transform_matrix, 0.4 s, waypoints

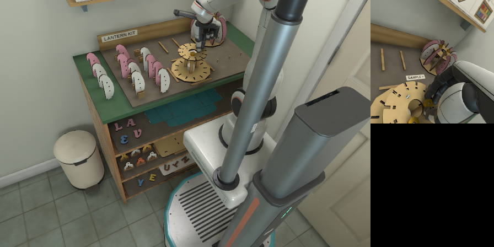R 563 -115 1007, 1 1 -100, 71 -70 0, 14, tips 19 48 176, 34 84 178, 9 83 177, -14 57 87, -30 57 78. Base. Camera -336 526 1699, 55 -37 -75, -49 -87 7
matrix: 0.705 0.709 0.006 0.563 0.709 -0.705 0.007 -0.115 0.009 0.000 -1.000 1.007; gripper: 0.014; thumb: 0.019 0.048 0.176; index: 0.034 0.084 0.178; middle: 0.009 0.083 0.177; ring: -0.014 0.057 0.087; little: -0.030 0.057 0.078
base: 0.000 0.000 0.000

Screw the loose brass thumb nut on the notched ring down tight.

matrix: 0.890 0.456 0.000 0.564 0.456 -0.890 0.001 -0.115 0.001 -0.001 -1.000 1.004; gripper: 0.000; thumb: 0.025 0.069 0.169; index: 0.032 0.074 0.175; middle: 0.008 0.074 0.173; ring: -0.015 0.059 0.081; little: -0.030 0.058 0.073
